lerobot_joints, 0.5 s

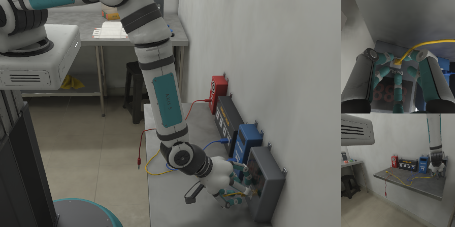R joints 32 65 99 -49 -38 -35, 661 -243 865, 76 7 -65, 34 81 48, 42, tips 0 -29 146, 28 -10 147, 17 23 147, -17 23 146, -27 -9 146. Torso joints 825. Camera 398 -819 1511, 8 83 -55, 100 -6 4
{"j1.pos": 32.5, "j2.pos": 64.9, "j3.pos": 99.3, "j4.pos": -48.6, "j5.pos": -38.2, "j6.pos": -35.4, "grip.pos": 27, "thumb_x.pos": 0.0, "thumb_y.pos": -29.3, "thumb_z.pos": 146.4, "index_x.pos": 28.0, "index_y.pos": -10.3, "index_z.pos": 146.9, "middle_x.pos": 17.2, "middle_y.pos": 23.4, "middle_z.pos": 146.5, "ring_x.pos": -17.0, "ring_y.pos": 23.2, "ring_z.pos": 146.1, "little_x.pos": -27.0, "little_y.pos": -9.0, "little_z.pos": 146.2, "t1.pos": 824.8}

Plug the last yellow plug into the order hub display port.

{"j1.pos": 31.3, "j2.pos": 58.8, "j3.pos": 107.4, "j4.pos": -60.2, "j5.pos": -41.7, "j6.pos": -33.0, "grip.pos": 28, "thumb_x.pos": 0.0, "thumb_y.pos": -30.3, "thumb_z.pos": 146.3, "index_x.pos": 29.6, "index_y.pos": -10.0, "index_z.pos": 146.8, "middle_x.pos": 17.4, "middle_y.pos": 24.0, "middle_z.pos": 146.8, "ring_x.pos": -17.9, "ring_y.pos": 25.0, "ring_z.pos": 146.0, "little_x.pos": -29.0, "little_y.pos": -9.0, "little_z.pos": 146.2, "t1.pos": 824.8}
